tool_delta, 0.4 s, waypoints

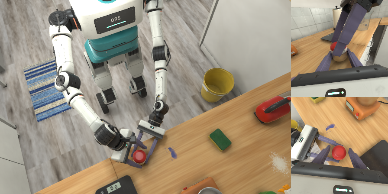R -8 987 189, 51 85 -14, -26 0 -96, 78. L -15 1028 192, -40 27 -88, -91 0 41, 61. Camera 1047, 1 90 45, 100 -1 0

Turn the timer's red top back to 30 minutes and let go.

R499503500475500540500 L500500500501501500490
